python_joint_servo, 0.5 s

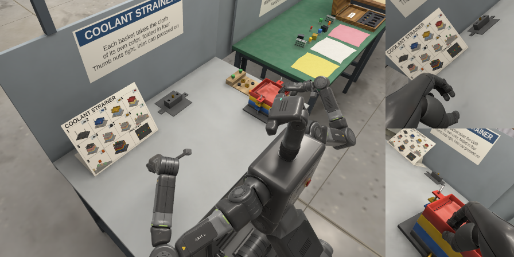R joints 146 133 -109 108 103 -80 -35, 276 -526 119, 28 20 -94, 90 30 33, 0, tips 18 41 123, 21 57 126, 4 53 125, -12 50 121, -28 54 109. L joints 54 76 -32 131 76 -80 42, 395 279 164, -1 -9 -100, -99 17 0, 28, tips 15 -25 124, 24 -68 125, 6 -69 125, -10 -40 66, -22 -39 59. Torso joints 271. Base. Camera -143 674 1188, 45 -49 -75, -73 -68 0
right.servo_j([2.552, 2.317, -1.895, 1.892, 1.792, -1.399, -0.613])
right.gripper.move(0.000)
right.move_thumb(0.018, 0.041, 0.123)
right.move_index(0.021, 0.057, 0.126)
right.move_middle(0.004, 0.053, 0.125)
right.move_ring(-0.012, 0.050, 0.121)
right.move_little(-0.028, 0.054, 0.109)
left.servo_j([0.949, 1.322, -0.555, 2.282, 1.322, -1.389, 0.725])
left.gripper.move(0.028)
left.move_thumb(0.015, -0.025, 0.124)
left.move_index(0.024, -0.068, 0.125)
left.move_middle(0.006, -0.069, 0.125)
left.move_ring(-0.010, -0.040, 0.066)
left.move_little(-0.022, -0.039, 0.059)
torso.move(0.271)
base.move(0.000, 0.000, 0.000)

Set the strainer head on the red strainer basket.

right.servo_j([2.552, 2.318, -1.896, 1.893, 1.792, -1.397, -0.614])
right.gripper.move(0.018)
right.move_thumb(0.015, 0.031, 0.124)
right.move_index(0.021, 0.064, 0.125)
right.move_middle(0.004, 0.064, 0.125)
right.move_ring(-0.012, 0.063, 0.121)
right.move_little(-0.028, 0.065, 0.109)
left.gripper.move(0.029)
left.move_thumb(0.015, -0.026, 0.124)
left.move_middle(0.006, -0.068, 0.125)
left.move_little(-0.021, -0.039, 0.059)
